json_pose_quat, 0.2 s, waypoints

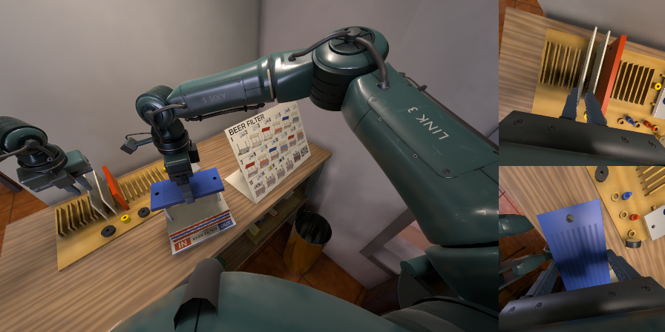R 430 80 173, -2 2 -100, 98 18 -2, 87. L 522 391 131, 22 14 -97, 52 -86 0, 16. Base. Camera 111 -18 503, 73 -16 -67, -21 -98 0
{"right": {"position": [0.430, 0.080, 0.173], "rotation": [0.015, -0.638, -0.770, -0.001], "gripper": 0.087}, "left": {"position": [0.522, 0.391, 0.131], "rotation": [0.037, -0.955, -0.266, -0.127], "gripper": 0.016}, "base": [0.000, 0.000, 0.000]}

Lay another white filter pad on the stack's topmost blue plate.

{"right": {"position": [0.426, 0.078, 0.163], "rotation": [0.001, -0.608, -0.794, -0.002], "gripper": 0.079}, "left": {"position": [0.522, 0.390, 0.131]}}
